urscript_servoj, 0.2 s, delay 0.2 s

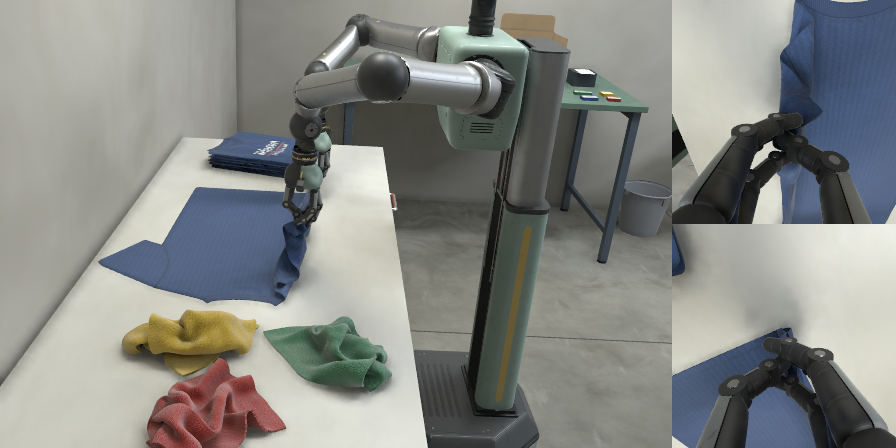R joints 96 45 -115 113 -69 -4 -1, 464 -230 874, 0 0 -100, -92 38 0, 0, tips 0 -1 141, 23 -12 140, 0 12 149, -23 -12 140. L joints 108 46 -119 114 -71 5 -32, 483 247 938, 1 1 -100, 99 -12 1, 0, tips 0 0 141, 23 10 140, 0 -15 149, -23 11 141. Torso joints 755. Base. Camera 427 1797 1625, -2 -91 -41, -100 0 5
servoj([1.6827, 0.7884, -2.0043, 1.9707, -1.2128, -0.0671, -0.0252]) # right
rq_move(255) # right
set_thumb([0.000, -0.001, 0.141]) # right
set_index([0.023, -0.012, 0.140]) # right
set_middle([0.000, 0.012, 0.149]) # right
set_ring([-0.023, -0.012, 0.140]) # right
servoj([1.8931, 0.8003, -2.0753, 1.9824, -1.2388, 0.0819, -0.5518]) # left
rq_move(255) # left
set_thumb([0.000, 0.000, 0.141]) # left
set_index([0.023, 0.010, 0.140]) # left
set_middle([0.000, -0.015, 0.149]) # left
set_ring([-0.023, 0.011, 0.141]) # left
set_torso([0.755])
set_base([0.000, 0.000, 0.0000])

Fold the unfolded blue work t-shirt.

servoj([1.6578, 0.7922, -2.0084, 1.9756, -1.2020, -0.0860, -0.0039]) # right
set_thumb([0.000, 0.016, 0.130]) # right
set_index([0.023, -0.013, 0.140]) # right
set_middle([0.000, -0.012, 0.139]) # right
set_ring([-0.023, -0.013, 0.139]) # right
servoj([1.8554, 0.8092, -2.0864, 1.9963, -1.2141, 0.0441, -0.5724]) # left
set_thumb([0.000, -0.014, 0.131]) # left
set_index([0.023, 0.009, 0.140]) # left
set_middle([0.000, 0.010, 0.139]) # left
set_ring([-0.023, 0.012, 0.139]) # left
